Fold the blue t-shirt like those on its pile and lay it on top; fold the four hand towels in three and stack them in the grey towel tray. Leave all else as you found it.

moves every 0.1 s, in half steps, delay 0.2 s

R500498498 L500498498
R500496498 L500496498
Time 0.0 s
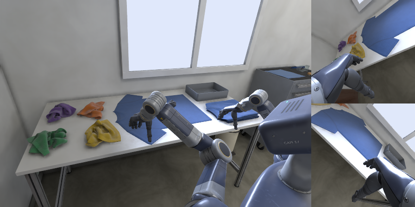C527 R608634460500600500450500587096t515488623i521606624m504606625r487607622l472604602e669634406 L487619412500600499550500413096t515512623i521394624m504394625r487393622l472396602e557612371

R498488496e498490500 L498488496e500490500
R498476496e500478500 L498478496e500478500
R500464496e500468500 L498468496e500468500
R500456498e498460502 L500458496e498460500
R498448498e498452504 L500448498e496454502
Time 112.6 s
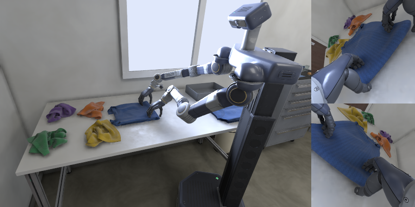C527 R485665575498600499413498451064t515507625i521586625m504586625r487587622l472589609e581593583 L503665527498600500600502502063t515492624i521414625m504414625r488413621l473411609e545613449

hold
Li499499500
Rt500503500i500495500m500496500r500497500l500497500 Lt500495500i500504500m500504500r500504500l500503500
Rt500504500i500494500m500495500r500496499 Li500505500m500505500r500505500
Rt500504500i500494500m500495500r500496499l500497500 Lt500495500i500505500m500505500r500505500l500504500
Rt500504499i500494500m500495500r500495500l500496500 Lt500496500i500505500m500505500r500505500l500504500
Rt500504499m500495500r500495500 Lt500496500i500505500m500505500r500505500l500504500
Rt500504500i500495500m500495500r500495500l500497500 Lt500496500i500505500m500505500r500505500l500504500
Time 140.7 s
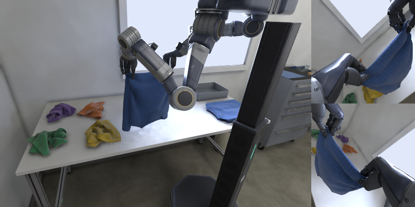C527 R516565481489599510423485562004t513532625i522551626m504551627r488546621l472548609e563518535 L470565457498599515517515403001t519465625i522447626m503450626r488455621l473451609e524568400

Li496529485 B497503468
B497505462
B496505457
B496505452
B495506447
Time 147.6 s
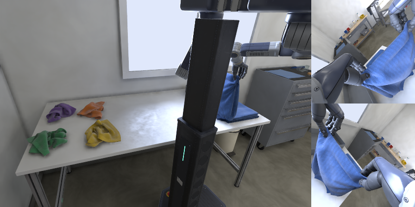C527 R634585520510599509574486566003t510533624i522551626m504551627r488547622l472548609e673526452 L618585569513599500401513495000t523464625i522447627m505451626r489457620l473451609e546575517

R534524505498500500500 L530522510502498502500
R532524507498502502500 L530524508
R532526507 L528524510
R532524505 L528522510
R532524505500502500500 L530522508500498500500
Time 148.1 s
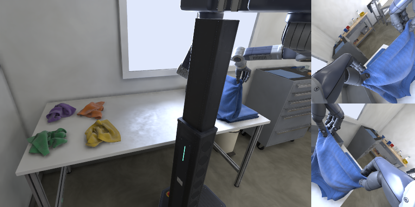C527 R643592523509599508575488565003t510533624i522551626m504551627r488547622l472548609e675528449 L626592572512599500401512495000t523464625i522447627m505451626r489457620l473451609e549574520

R532524505 L530522508
R532524505500502500500e504502494 L528522508502498502500
R532524507500502500500 L528522508
R532524507500504500500 L530522508
R532524505 L530522510500498500500
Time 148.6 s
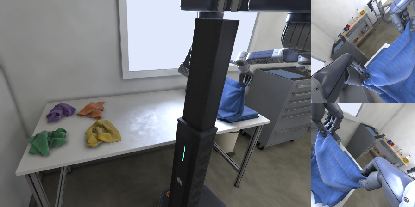C527 R652599526508599507576489564003t510533624i522551626m504551627r488547622l472548609e676530447 L635599575511599501401511493000t523464625i522447627m505451626r489457620l473451609e552573524

R532524505500502500500 L530522510
R534522505500502500500 L530520508
R532520505500502502500 L528520508502498500500
R528520506500502502500e498502502 L526518508
R522516504500502500500 L520514506500498500500
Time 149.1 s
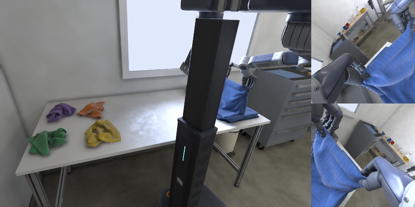C527 R660605529508599507577489563003t510533624i522550626m504551627r488547622l472548609e676533445 L643606578511599501401511492000t523464625i522447627m505451626r489457620l473451609e556571528

R516510502 L514508502
R508504498 L506502500
R504500496
hold
hold
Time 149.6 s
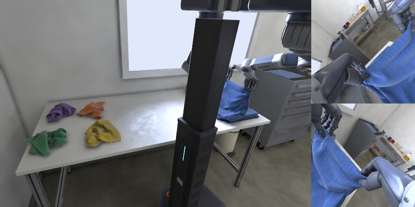C527 R665609531508599507578490562003t510533624i522550626m504551627r488547622l472548609e676533446 L648609580510599501401510491000t523464625i522447627m505451626r489457620l473451609e558570530

hold
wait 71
Re500502502 Le496500510
Re502506502 Le496504512
R500496494e504508500 Le500510510
Re504508500 Le500512510
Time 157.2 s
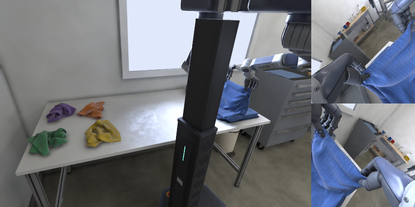C527 R665609531508599507578490562003t510533624i522550626m504551627r488547622l472548609e676534446 L648609580510599501401510491000t523464625i522447627m505451626r489457620l473451609e557571531

Re504510500 Le500514510
Re506512500 Le500518512
Re506514500 Le502520512
Re506516500 Le502522514
Re506516500 L498494498e502524516
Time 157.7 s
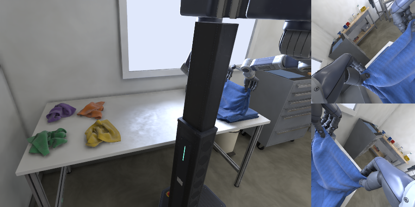C527 R665609531508599507578490562003t510533624i522550626m504551627r488547622l472548609e678537445 L648609580510599501401510491000t523464625i522447627m505451626r489457620l473451609e557576533

Re506518500 Le500526518
R500496496e506520500 Le502526518
Re506520500 Le502526518
Re506520500 Le502526520
Re506522500 Le502526522
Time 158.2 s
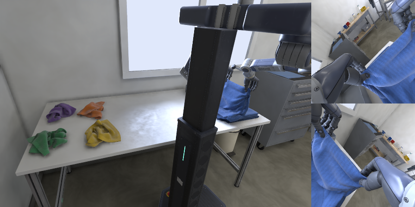C527 R665609531508599507578490562003t510533624i522550626m504551627r488547622l472548609e680542445 L648609580511599501401511491000t523464625i522447627m505451626r489457620l473451609e557584536

Re504522500 Le504526522
Re504522500 Le504524520
Re504520502 Le504522520
Re504520502 Le504522520
Re504522502 L498496496e506522520
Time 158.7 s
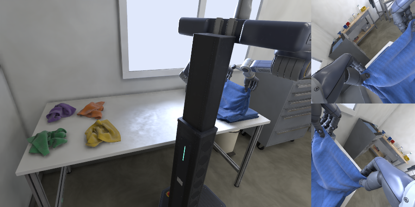C527 R665609531508599507578490562003t510533624i522550626m504551627r488547622l472548609e682548444 L648609580511599501401511491000t523464625i522447627m505451626r489457620l473451609e557591541

Re504520500 Le506522520
Re502520502 Le506520522
Re502522502 Le506520522
Re502522502 Le506520522
Re500520500 L498498496e506520522
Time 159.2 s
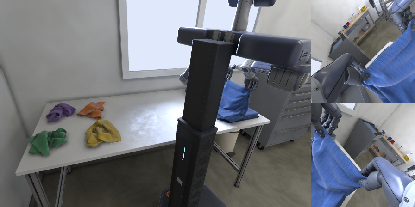C527 R665609531508599507578490562003t510533624i522550626m504551627r488547622l472548609e683553444 L648609580511599501401511491000t523464625i522447627m505451626r489457620l473451609e558598546

Re500522502 Le506518522
R500498496e500522502 Le508518520
Re500520502 Le508516520
R500500496e498516502 Le506512516
Re498514502 Le506510514
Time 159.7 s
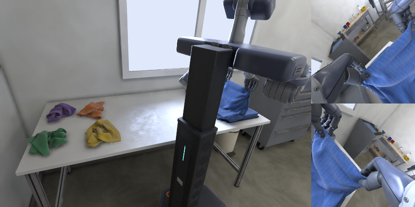C527 R665609531508599507578490562003t510533624i522550626m504551627r488547622l472548609e683559444 L648609580511599501401511491000t523464625i522447627m505451626r489457620l473451609e560604551

Re498512502 Le506508510
Re498512502 Le506508508
Re498510502 Le504504508
L496500496500500502500
Re498506502 Le502502504
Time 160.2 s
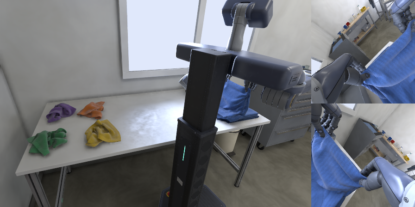C527 R665609531508599507578490562003t510533624i522550626m504551627r488547622l472548609e683562444 L648609580511599501401511491000t523464625i522447627m505451626r489457620l473451609e561606554

hold
L498500498
hold
hold
hold
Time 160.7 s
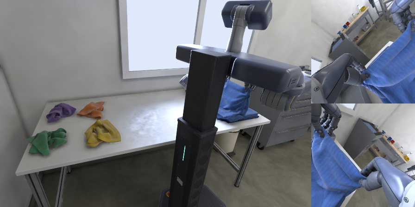C527 R665608531508599507578490562003t510533624i522550626m504551627r488547622l472548609e683563444 L648609580510599501401510491000t523464625i522447627m505451626r489457620l473451609e561607554

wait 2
R504506498500502500500 L502504498
R510512500498502500500 L508508500
R516516502 L514514502
R520520504 L518520504500500502500
R522522506500502502500 L520522506500500504500
R524524506 L522522506
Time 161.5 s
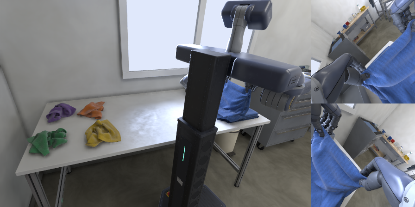C527 R668612532508600506578491561003t510532624i522550626m504551627r488547622l472548609e683564444 L651612581510600501401510491000t523464625i522447627m505451626r489457620l473451609e563607554

R524526504498502502500 L522522506502500502500
R524526504 L522522506
R524526506 L522522508500500502500
R524526506500502502500e500506500 L522522506500500502500
R524526506498502502500e498508502 L522522506
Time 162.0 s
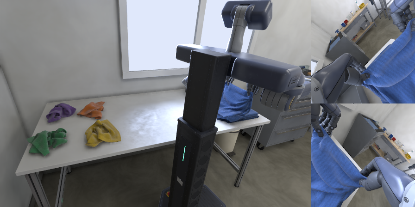C527 R674618534506600504579493561003t510532625i522550626m504551627r488547622l472548609e684568443 L657618583507600501401507491000t523464625i522447627m505451626r489457620l473451609e567607554

R524524506e498512502 L522522506500500502500
R522526506500502500500 L522524506
R524526504500502502500 L522522506502500502500
R524526504498502502500 L522522506502500502500
R524526504 L522524506500500502500
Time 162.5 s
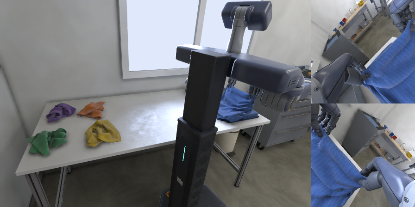C527 R681625537504600503580495559003t510532625i522550626m504551627r488547622l472548609e683571444 L664625585505600501401505491000t523464625i522447627m505451626r489457620l473451609e572607554

R522528504 L520524506500500502500
R522528504500502502500 L520524506500500502500
R522528504498502502500 L522524506500500502500
R522528504498500502500 L522524504500500502500
R522528504 L520524506502500502500e520488502
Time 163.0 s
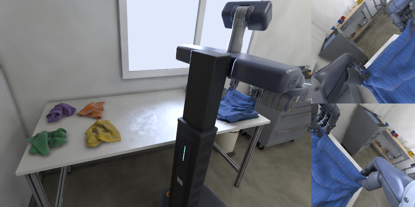C527 R687632539503600501581497558003t510532625i522550626m504551627r488547622l472548609e682575445 L670633588503600500400503492000t523464625i522447627m505451626r489457620l473451609e577606554

R522528504500502502500 L520524506502500502500
R522530504498502502500 L520524506500500502500
R522530504 L520526504500500502500
R522528504498502502500 L518526504500498504500
R520528504 L518526506
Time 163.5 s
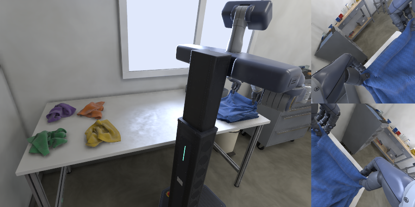C527 R693640541500600500581500558003t510532625i522550626m504551627r488547622l472548609e680579447 L676640590501600500400501492000t523464625i522447627m505451626r489457620l473451609e583604554

R520530502498502502500 L520526506502500504500
R520530502498504502500e484508516 L518526504502500504500
R518528502498504504500 L516524502500500504500
R516526502 L514522504500500504500
R512522500498502502500 L512516502
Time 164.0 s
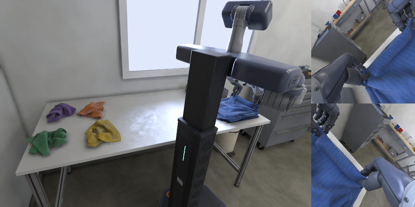C527 R698648543497600498583504556003t510532625i522550626m504551627r488547622l472548609e676581450 L681648591497600500400497491000t523464625i522447627m505451626r489457620l473451609e590602553

R510516498 L508512500500500502500
R504508498
L500500498
R500502494
hold
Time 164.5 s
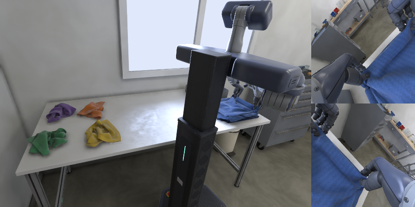C527 R700651544496600497583505555003t510532625i522550626m504552627r488547622l472548609e674583452 L683651592495600500400495492000t523464625i522447627m505451626r489457620l473451609e594601552

hold
L498498498
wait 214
R494490494 L492488496
R488478492502498498500 L486476494502500498500
R480466488 L478466492
R474460484502498498500 L472458488500500496500
R470454484504496496500 L466452487500500496500
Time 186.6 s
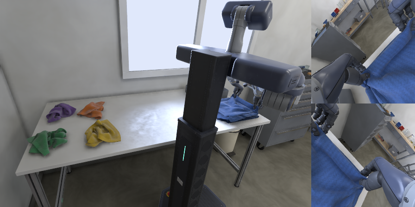C527 R698649543497600498583504556003t510532625i522550626m504551627r488547622l472548609e677582450 L681648592496600500400496491000t523464625i522447627m505451626r489457620l473451609e590602553

R468452485e518476484 L464450487500500496500e462502511
R466450485502498496500e514472488 L462450487500500496500
R464454483502498496500e512476490 L460452487500500496500
R462456483502498498500 L460454485500500496500
R462454483502498498500 L460454485500500496500
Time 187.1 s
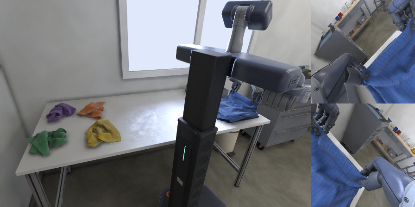C527 R690636540501600500582499558003t510532625i522550626m504551627r488547622l472548609e682575445 L673636589500600500400500491000t523464625i522447627m505451626r489457620l473451609e579604555

R460454483502496496500 L458454485500500496500
R460456483502496496500 L458454485500500496500
R458458483502498498500 L456454483
R458458481502498498500e502476500 L454456483500500498500
R456458481502498496500e500476502 L454458485502500496500
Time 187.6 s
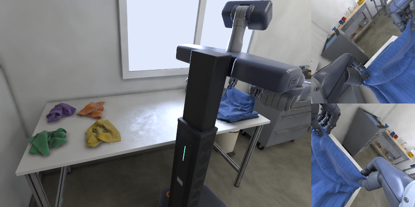C527 R679624536504600503580495560003t510532625i522550626m504551627r488547622l472548609e683571443 L662624585505600501401505491000t523464625i522447627m505451626r489457620l473451609e570607554

R456460481502498496500e498482504 L454458485502500496500
R456464483502498498500e498482504 L454462483500500496500
R460468483502498498500e498484506 L458466483500500496500
R468474485502498498500e496488504 L466472487
R476482488502498498500e496490506 L474480490
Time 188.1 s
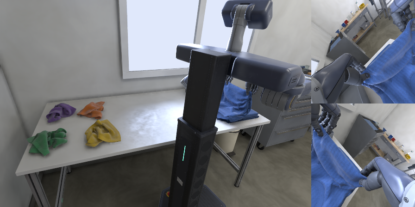C527 R668614532507600505579492561003t510532625i522550626m504552627r488547622l472548609e683565444 L650614581509600501401509491000t523464625i522447627m505451626r489457620l473451609e561608553

R488490492 L486488494500500500500
hold
L498498498
hold
hold
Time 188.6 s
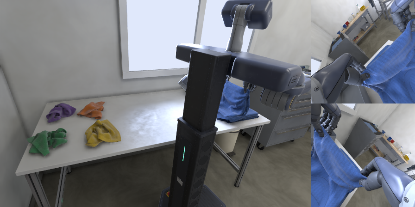C527 R663610530508599506578490562003t510532625i522550626m504552627r488547622l472548609e683563445 L646610579510600501401510491000t523464625i522447627m505451626r489457620l473451609e560608553

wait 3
R500498496 L498496498
R500492496 L498490498
R500482496e500484500 L498480498e500482504
R500472498e500470500 L500468498e500470502
R500462496e500462500 L498460498e500460502
R500454496e500460500 L498452498e502456504
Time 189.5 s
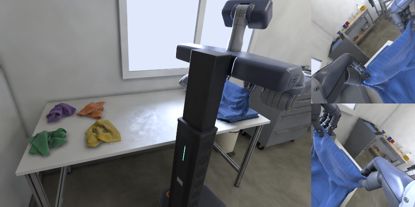C527 R663608530508599506578490562003t510532625i522550626m504552627r488547622l472548609e683559445 L646608579509600501401510491000t523464625i522447627m505451626r489457620l473451609e559604553

R502448496e500458500 L498446498e504454506
R502454496e500462500 L500452498e504456504
R502460496e500464500 L500458498e502458500
R502458496e500460500 L500456498e502456500
R500456496e500456500 L498454498e502456500
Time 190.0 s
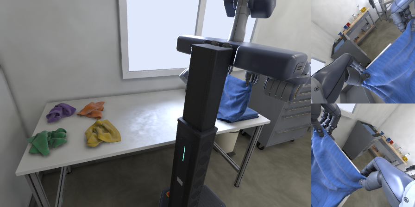C527 R663595530508599506578490562003t510532625i522550626m504552627r488547622l472548609e683548445 L646595579510600501401510491000t523464625i522447627m505451626r489457620l473451609e560593554

R500456496e500458500 L498454498e502456502
R500460496e500462500 L498458498e500458500
R502460496e500460500 L498458498e500458500
R502458496e500460500 L498456498e502458500
R502458496e500460500 L498454498e502456502
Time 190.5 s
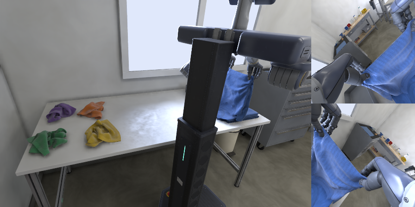C527 R663584530508599506578490562003t510532625i522550626m504552627r488547622l472548609e683536445 L646584579510600501401510491000t523464625i522447627m505451626r489457620l473451609e560581554

R500458496e500460500 L500456498e502456502
R500460496e500460500 L498458498e502458500
R500458496e500460500 L498456498e502458500
R502458496e500460500 L498454498e502456502
R502460496e500460500 L498456498e502458502
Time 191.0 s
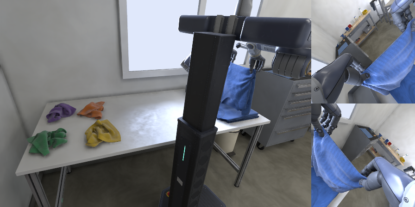C527 R663572530508599506578490562003t510532625i522550626m504552627r488547622l472548609e683525445 L646572579510600501401510491000t523464625i522447627m505451626r489457620l473451609e560569554

R502460496e500462500 L498458498e502460500
R500460496e500462500 L500458496e502458500
R500464496e500462500 L500462496e500460498
R500472496e500468500 L498470498e498466496
R500484496e500480500 L498482498e500480498
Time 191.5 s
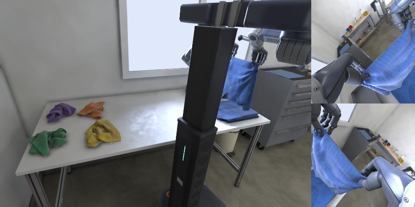C527 R663561530508599506578490562003t510532625i522550626m504552627r488547622l472548609e683513445 L646561579510600501401510491000t523464625i522447627m505451626r489457620l473451609e560558554

R500494496 L498492498
hold
R502498496
hold
hold
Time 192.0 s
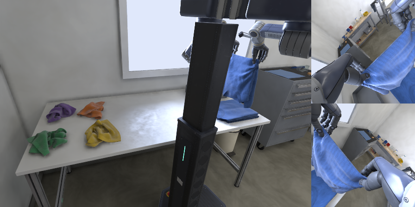C527 R663558530508599506578490562003t510532625i522550626m504552627r488547622l472548609e683511445 L646558580509600501401510491000t523464625i522447627m505451626r489457620l473451609e559556553

hold
hold
hold
hold
B497501500
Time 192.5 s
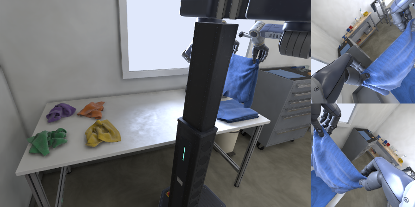C527 R663558530508599506578490562003t510532625i522550626m504552627r488547622l472548609e683511445 L646558579509600501401510491000t523464625i522447627m505451626r489457620l473451609e559556553

B491502501
B484503502
B477504502
B470506503
B464507504
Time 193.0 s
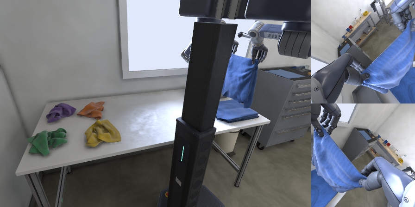C527 R659558529508600506578490562003t510532625i522550626m504552627r488547622l472548609e677511443 L642558578509600501401509491000t523464625i522447627m505451626r489457620l473451609e553556551

B458508504
B453510504
B448511505
B444511506
B440511506
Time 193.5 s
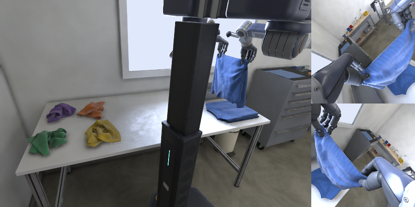C527 R636558522508599506577490563003t510532625i522550626m504552627r488547622l472548609e654511436 L617558571509600501401509490000t523464625i522447627m505451626r489457620l473451609e528556542

B437513506
B434513507
B432513507
B430514507
B430514507
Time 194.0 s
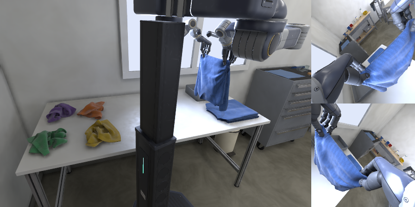C527 R600558511508599507575490565003t510532625i522550626m504552627r488547622l472548609e620511425 L581558559509600502401510487000t523464625i522447627m505451626r489457620l473451609e492556528

B430514507
B431513507
B433513506
B435513506
B438513506
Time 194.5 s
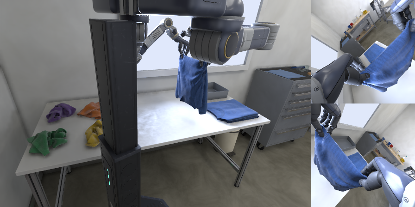C527 R561558497508599507573490567003t511532625i522550626m504552627r488547622l472548609e584511412 L541558545509600502402510484000t523464625i522447627m505451626r489457620l473451609e453556511

B441512506
B445511506
B450510505
B455509504
B461507504
